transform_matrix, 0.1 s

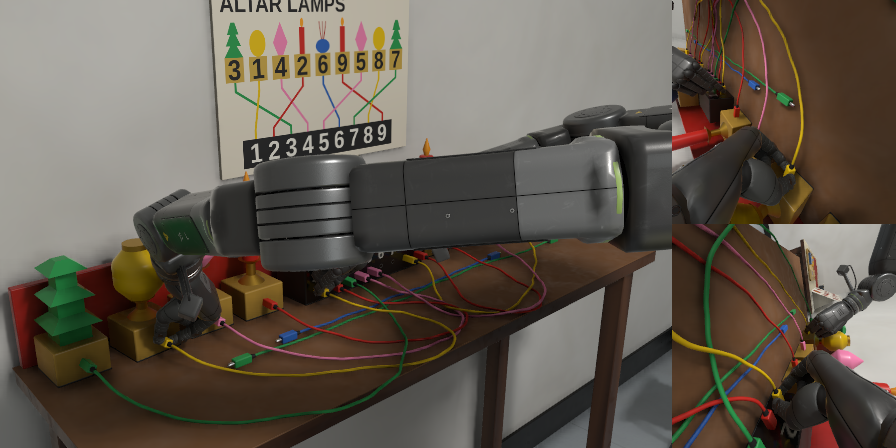R 630 121 33, 62 7 -78, -12 99 0, 0, tips 17 37 124, 16 57 125, 7 45 62, -10 43 56, -22 42 51. L 649 403 33, 60 31 -74, 5 90 42, 0, tips 16 -37 123, 16 -58 125, 6 -45 63, -10 -43 56, -22 -42 51. Base. Camera -154 809 469, 70 -64 -30, -68 -74 -1
right matrix: -0.778 -0.116 0.617 0.630 -0.089 0.993 0.074 0.121 -0.621 0.003 -0.784 0.033; gripper: 0.000; thumb: 0.017 0.037 0.124; index: 0.016 0.057 0.125; middle: 0.007 0.045 0.062; ring: -0.010 0.043 0.056; little: -0.022 0.042 0.051
left matrix: -0.798 0.055 0.600 0.649 0.295 0.904 0.310 0.403 -0.525 0.424 -0.738 0.033; gripper: 0.000; thumb: 0.016 -0.037 0.123; index: 0.016 -0.058 0.125; middle: 0.006 -0.045 0.063; ring: -0.010 -0.043 0.056; little: -0.022 -0.042 0.051
base: 0.000 0.000 0.000

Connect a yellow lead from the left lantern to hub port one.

right matrix: -0.778 -0.112 0.619 0.629 -0.087 0.994 0.071 0.120 -0.623 0.001 -0.782 0.032; thumb: 0.019 0.063 0.112; index: 0.022 0.029 0.112; middle: 0.007 0.045 0.063; ring: -0.011 0.043 0.056; little: -0.021 0.041 0.051
left matrix: -0.796 0.051 0.603 0.649 0.294 0.904 0.310 0.404 -0.530 0.424 -0.734 0.033; thumb: 0.017 -0.063 0.112; index: 0.021 -0.030 0.112; little: -0.021 -0.041 0.051
